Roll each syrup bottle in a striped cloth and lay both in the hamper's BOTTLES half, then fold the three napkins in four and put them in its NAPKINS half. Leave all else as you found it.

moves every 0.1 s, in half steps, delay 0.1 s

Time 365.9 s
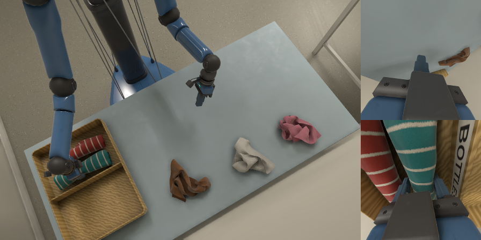C572 R370824294497600506548507413065e374748368 L511810370477585453534461414000e478764462

R500498500500500500503
hold
hold
R500494500
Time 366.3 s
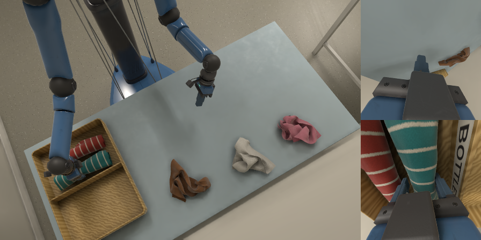C572 R370824294497600506548507413068e374748368 L511810370477585453534461414000e478764462

R501486498
R501478498498500499500
R501472498
R500466500498500499500
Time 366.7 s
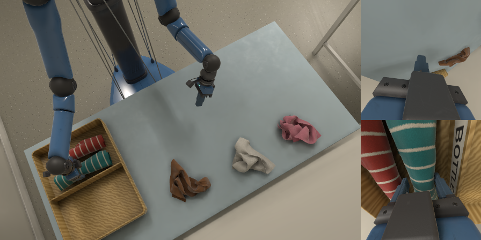C572 R370822293497600505549506413068e374748369 L511810370477585453534461414000e478764462

R503464499498500499500
R503464499498500499500
R501462498496500498500
R505456498495508497500
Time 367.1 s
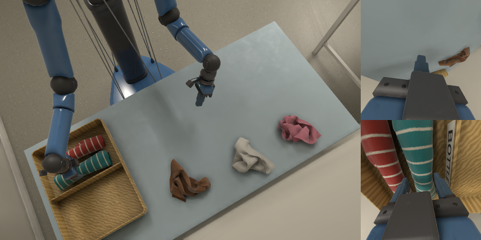C572 R371814293497600504549505413068e374749371 L511810370477585453534461414000e478764462

R509452500496516496500
R515450501494522495500
R517448502491526496500
R517454502491524496500
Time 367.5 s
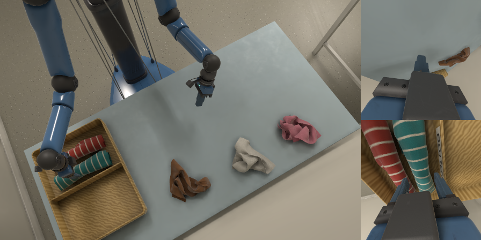C572 R373802293501600498537498407068e375752374 L511810370477585453534461414000e478764462

R513464500494520495500
R507480499497514496500
R503492499
hold
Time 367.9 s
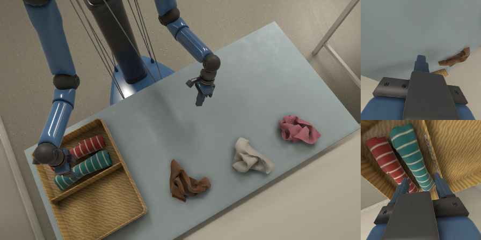C572 R376796293503600494524493403068e375752375 L511810370477585453534461414000e478764462

hold
hold
hold
R517500506497508496500
R537502512496516494496
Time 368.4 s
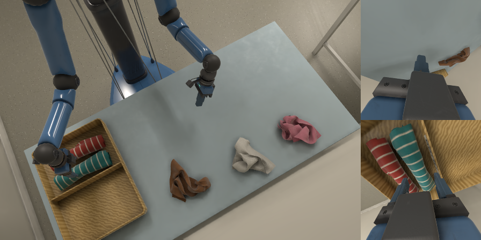C572 R376796293503600494523493403068e375753376 L511810370477585453534461414000e478764462

R552502517495522493500
R566502520493526492494
R580504524494530490500
R588504526495532488500
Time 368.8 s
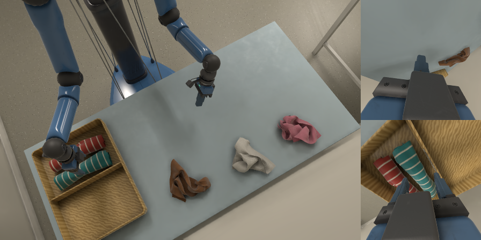C572 R389796297508599488505488401062e379756382 L511810370477585453534461414000e478764462

R593506529493532487500
R597506529493532487496
R597506529493534487500
R597506526493534487500
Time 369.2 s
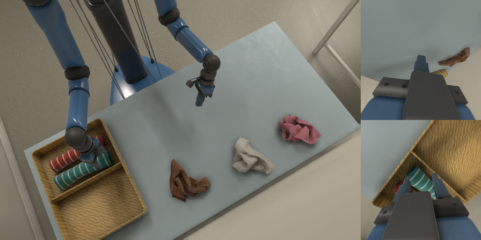C572 R407797302512598482483484403058e383759389 L511810370477585453534461414000e478764462

R593506524493532487500
R588508522495532488497
R583512517496530487500
R583516513496526485500
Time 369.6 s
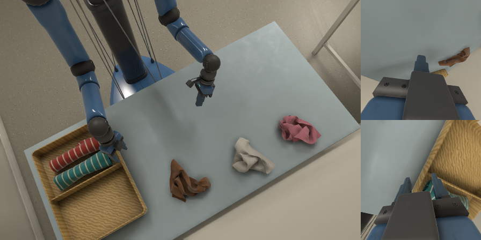C572 R430799308515595473455482413055e388760395 L511810370477585453534461414000e478764462

R585520509497526483500
R589524509497528483500
R590528507497528483500
R589528505497528483497
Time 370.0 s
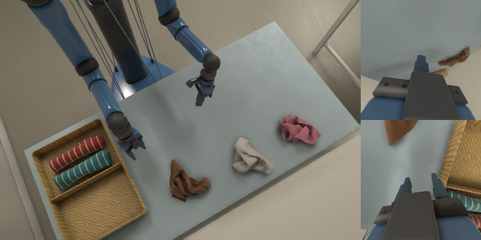C572 R446804310519593468438486423055e392760396 L511810370477585453534461414000e478764462

R588528504497526483500
R581528503496524485500
R572526503496524485500
R563522503498522486500
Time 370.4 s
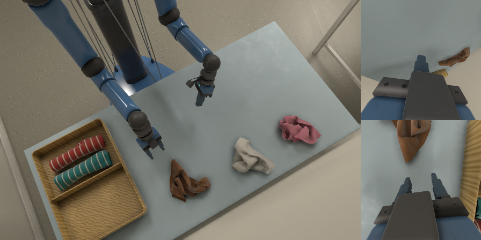C572 R468811312523589461421494439052e401757394 L511810370477585453534461414000e478764462

R550518503499520488500
R536512500498516490500
R518506500498508495500
R504500500
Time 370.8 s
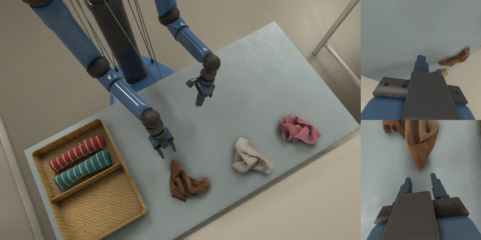C572 R477815312524587457413499450052e405755392 L511810370477585453534461414000e478764462

R500498500
hold
R501502498500500500497
R505514489
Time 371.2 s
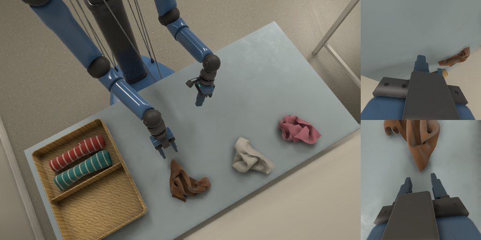C572 R478815312525586456413500451052e406755392 L511810370477585453534461414000e478764462

R511528479
R516538472
R516542472
R512534481
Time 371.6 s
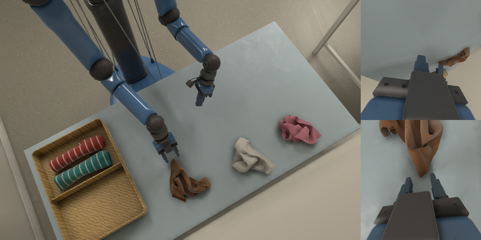C572 R481823306524587456413500451049e412749386 L511810370477585453534461414000e478764462

R507522490
R503514495
R502508496
R500504500500500500497
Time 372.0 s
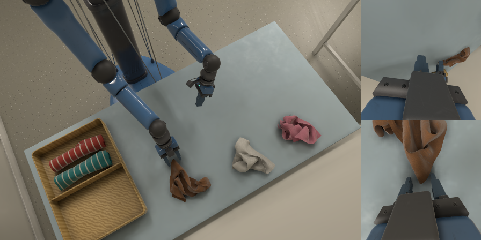C572 R482827305524587456413500451049e415747383 L511810370477585453534461414000e478764462

hold
R500500500500500500488
R500500500
hold
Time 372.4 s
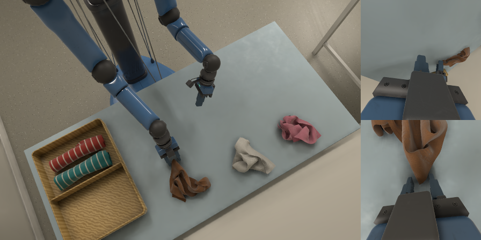C572 R482827304525586456413500451037e415746382 L511810370477585453534461414000e478764462

hold
R500500500500500500491
hold
hold
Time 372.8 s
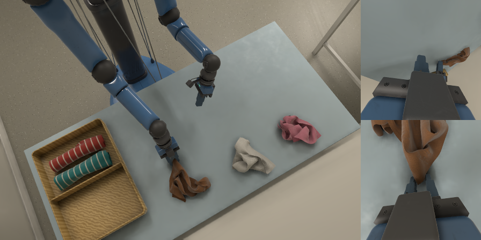C572 R482827304525586456413500451028e415746382 L511810370477585453534461414000e478764462

R499498502500500500490
hold
hold
hold
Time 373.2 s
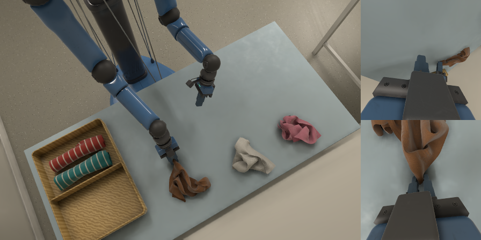C572 R482827305524587456413500451018e415746382 L511810370477585453534461414000e478764462

R501500498500500500491
hold
hold
R499500502
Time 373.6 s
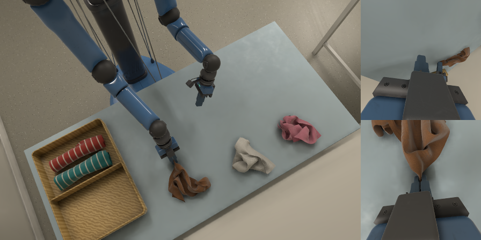C572 R482827304524587456413500451007e415746382 L511810370477585453534461414000e478764462

R499500502500500500495
hold
hold
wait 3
R499490502498500499500 L501498503496506494500
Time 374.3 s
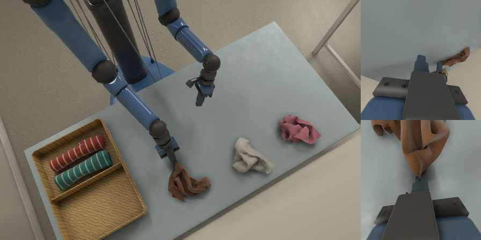C572 R482827305524587456413500451002e415746382 L511810370477585453534461414000e478764462

R499480502496500498500 L501494507491512487500
R500470504495500497500 L499490511488516483500
R498464508493500496500 L501488512489520481500
R498458508493500496500 L500488513488522480500
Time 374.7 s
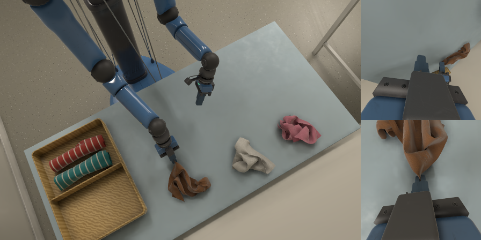C572 R482822305526585454413500451002e411750387 L511809371481584449521453414000e475764466

R497456505493500496500 L500488513486522479500
R497454505493500496500 L499488515487522478500
R498454508493500496500 L498488513487522478510
R498450508492498494500 L495488511486522479508
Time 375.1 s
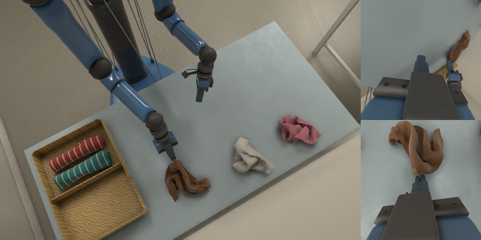C572 R482814307528582450413500451002e408753390 L512806374485582445501444417000e472765470

R497450510490496493500 L492488512486522479511
R499446511490496493500 L493486510485522477500
R498442513487496494500 L490486511485522477508
R498440513487494494500 L490486511485522477500
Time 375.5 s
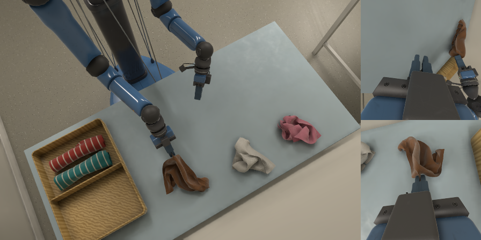C572 R481802309533577445414501449002e403757395 L510804376488578438477437426006e468765476

R497440514488494492500 L490488511485524477516
R497438514488494492500 L490486511485524477500
R495438513487494491500 L491486509484524478506
R495436513487494491500 L488486510486524479500
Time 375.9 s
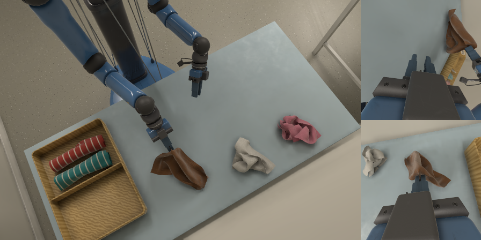C572 R481789312540569440416500445002e399759400 L508801379490572431453436439022e464764481

R496436516487496491500 L488486510485522477506
R496436516488496492500 L489486508485522477500
R495436513488494492500 L489486508485524477505
R495438513488494492500 L489488508487524478500
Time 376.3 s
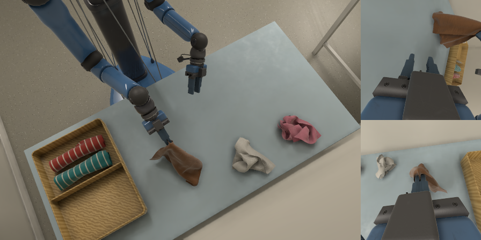C572 R480775315546560435418500442002e395761404 L506798380489565425433440457034e460764485

R497438514487496491500 L488488505487522478503
R496438516488496492500 L488488505485522477500
R495436518490494493500 L487486503485524477503
R495434518490494493500 L486486502485524477500
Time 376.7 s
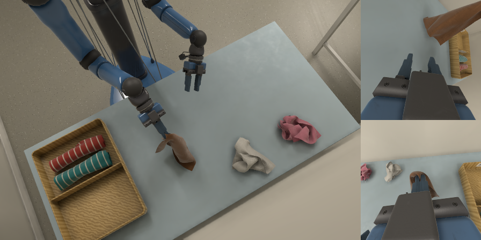C572 R479761318552551432421500439002e392762407 L503795382487559420417449476042e457763488

R495432518491494491500 L484488501485524477503
R494430517491494491500 L484488501485524477500
R494428517488496492500 L484488501485524477503
R494430517488496492500 L484488501485524477500
